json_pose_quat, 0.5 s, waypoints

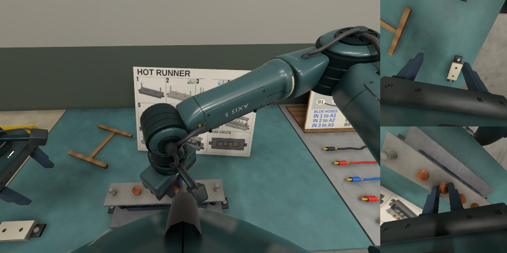R 278 31 122, 1 0 -100, -75 66 -1, 20. L 294 355 145, 0 0 -100, -100 -1 0, 80. Base. Camera 110 -2 503, 70 -2 -71, -3 -100 0
{"right": {"position": [0.278, 0.031, 0.122], "rotation": [0.002, -0.414, 0.910, -0.002], "gripper": 0.020}, "left": {"position": [0.294, 0.355, 0.145], "rotation": [0.001, 0.711, -0.703, -0.002], "gripper": 0.080}, "base": [0.000, 0.000, 0.000]}

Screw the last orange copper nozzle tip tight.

{"right": {"rotation": [0.002, 0.096, 0.995, -0.002], "gripper": 0.000}, "left": {"position": [0.295, 0.355, 0.145]}}
